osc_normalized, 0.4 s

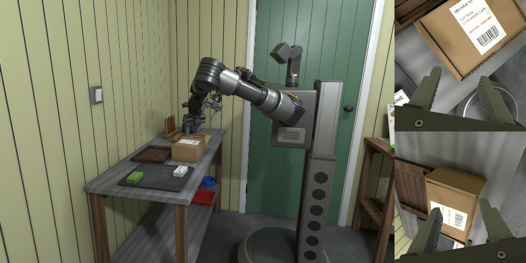R 528 -158 204, 36 28 -89, -82 -35 -44, 50. L 540 117 178, 23 -39 -89, -73 -67 11, 50. Base. Camera 148 1344 522, 28 -93 -25, -96 -29 0

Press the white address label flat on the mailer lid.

[0.000, 0.000, 0.000, 0.000, 0.000, 0.000, 0.09, -0.008, 0.062, 0.021, 0.000, 0.000, 0.000, 0.09, 0.000, 0.000, 0.000]
